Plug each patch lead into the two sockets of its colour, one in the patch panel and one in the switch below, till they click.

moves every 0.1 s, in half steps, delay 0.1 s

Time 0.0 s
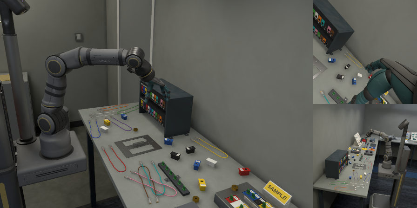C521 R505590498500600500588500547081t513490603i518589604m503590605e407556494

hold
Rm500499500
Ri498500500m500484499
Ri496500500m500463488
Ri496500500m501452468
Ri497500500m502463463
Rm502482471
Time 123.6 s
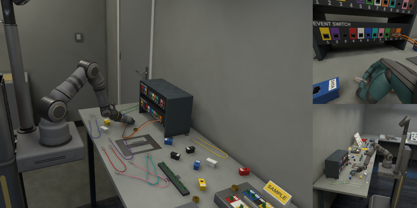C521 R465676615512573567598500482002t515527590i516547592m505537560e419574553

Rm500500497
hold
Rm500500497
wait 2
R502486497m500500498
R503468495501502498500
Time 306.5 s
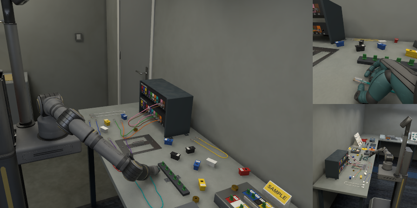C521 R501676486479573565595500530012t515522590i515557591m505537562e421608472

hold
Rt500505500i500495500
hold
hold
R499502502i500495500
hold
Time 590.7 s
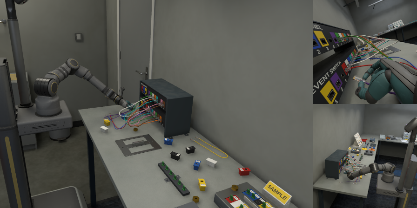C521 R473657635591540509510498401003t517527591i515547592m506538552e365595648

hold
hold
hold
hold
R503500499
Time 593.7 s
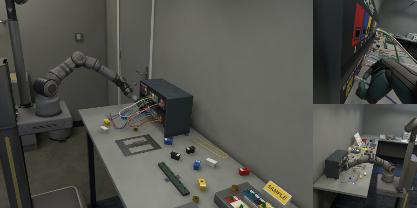C521 R481655639549585518540496408003t516527591i515547592m506538552e381578632

R505500496
R506500499500500500500
R504502501501510498500
R504500501501512498500
R504498498502508497500
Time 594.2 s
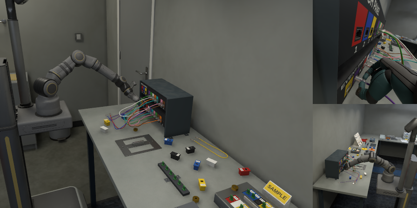C521 R482655639547586520544496410003t515527591i515547592m506538552e381578632

hold
hold
hold
hold
R501500498498500499500
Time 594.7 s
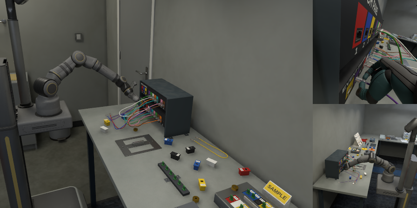C521 R482655639549585519542496409003t515527591i515547592m506538552e381578632

R502502501497502498500
R503500499498502496500
R503500499499502494500
R504498501
hold
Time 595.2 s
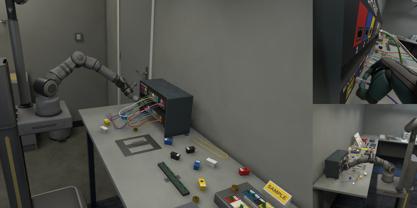C521 R482655639551584518541494409003t515527591i515547592m506538552e381580634

R506498502502500497500
R506500502505500493500
R508500503504500491500
R508502503505500489500
R509502504504500491500
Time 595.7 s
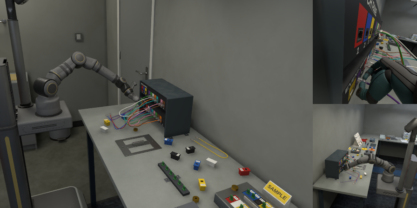C521 R484655640554582519541494409003t515527591i515547592m506538552e380581635

R508502503505500493500
R508502503503500495500t500510496i502490494
Rt501511495i502489493
Rt502513494i503487492
Rt502514493i502486491
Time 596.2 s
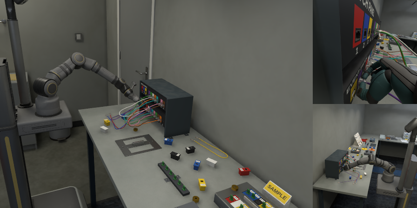C521 R484655640558579521540495409003t514527590i517547592m506538552e379582636

Rt503516492i502485489
Ri504484489
hold
hold
R501502498497500505500
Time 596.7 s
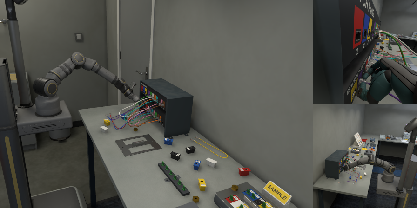C521 R484655640558579521540495409003t513527590i515547592m506538552e379582636

R498500496495500511500
R496500495
R496500495
hold
R495500497499500502500
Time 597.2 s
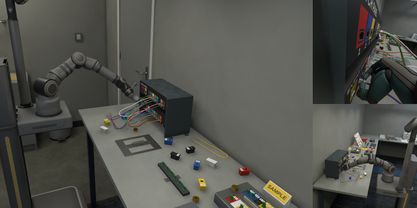C521 R484655640554582519541494409003t514527591i515546592m506538552e381581634

Rt503517491
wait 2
R499500497501500498500
R499500497502500497500t502513493i503488492
Rt501505498i501496498
Rt500499500i500501500
Rt500498500
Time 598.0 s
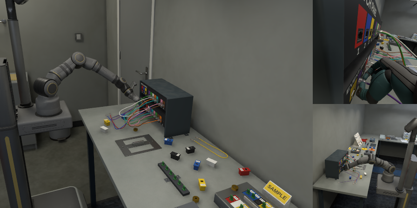C521 R484655640555581520541494409003t515527591i516547592m506538552e380581635

R501500498t500498500i500502500
Rt500497500i500503500
Rt499495500i499507500m500500502
Rt499496499i499506499m500499505
Rt500500499
Rt501503500m500500505
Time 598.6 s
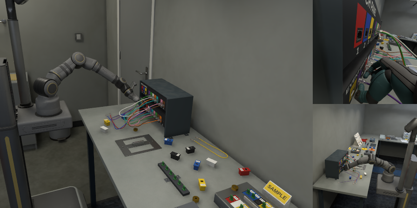C521 R484655640555581520541494409011t514521591i515553592m506538554e380581635

Rt500503500m500500505
Rt500502500
Rm500499503
hold
hold
R492482497m500500501
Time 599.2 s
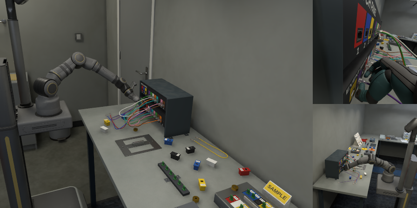C521 R484655640555581520541494409008t515525590i515555591m506536562e380581635

R481466492t500497500i500502500
R460450487501496498500
R441450486501490498500t500498500
R422476500507474497500
R413510518511456495500
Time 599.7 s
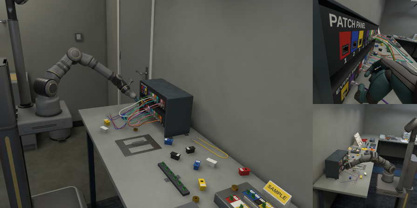C521 R476647639555580524546495411012t514522590i515557591m506536562e371572633

R411550538515438493500
R416572552516430494500
R433564551515438496500e393630589
R453542540512454496500
R475520526509472497500
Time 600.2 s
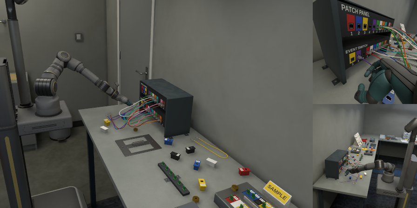C521 R460658648543574551577500436012t514522590i515557591m506536562e350587647

R489510512504486498500
hold
R500502500500498500500
hold
hold
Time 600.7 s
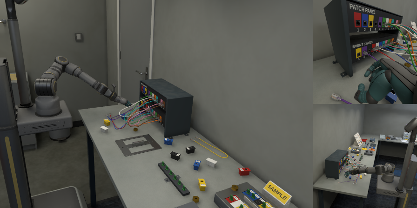C521 R458660650540573555581500442012t514522590i515557591m506537562e348592649

hold
R505514518
R508528537
R510542560
R512550571500498500500
R511552566
